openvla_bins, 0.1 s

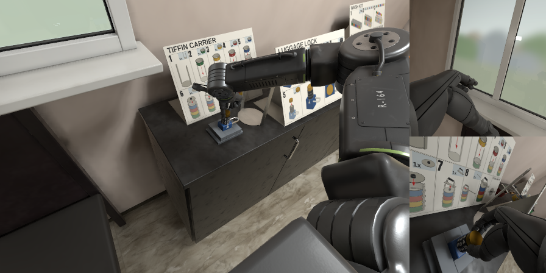R 75 -87 672, -1 69 72, 49 -63 61, 23, tips 12 22 104, 20 57 105, 6 59 105, -8 33 50, -18 33 45. L -456 17 -21, -9 -32 94, 94 30 19, 81, tips 13 10 103, 18 -89 104, 3 -89 105, -11 -90 102, -24 -88 86. Base. Head -32 46. Camera 525, 0 -69 -72

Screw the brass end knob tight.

128 128 128 128 128 128 78 128 128 128 128 128 128 128 129 128 128 128 128 128 128 128 128 128 128 128 128 128 255 128 128 128 128 128 128 128 128 128 128 128 128 128 128 128 128 128 128 128 128
